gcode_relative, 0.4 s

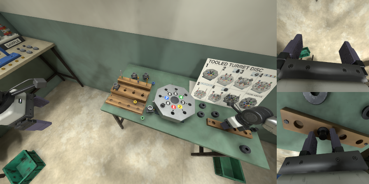R 385 -552 37, -1 0 -100, 18 -98 -1, 35. L 361 358 296, 11 -17 -98, -84 -54 0, 94. Base. Head 0 55. Camera 232 0 627, 57 0 -82, 0 -100 0

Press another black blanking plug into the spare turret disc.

T1 G91 G1 X-0.6 Y0.2 Z-7.1
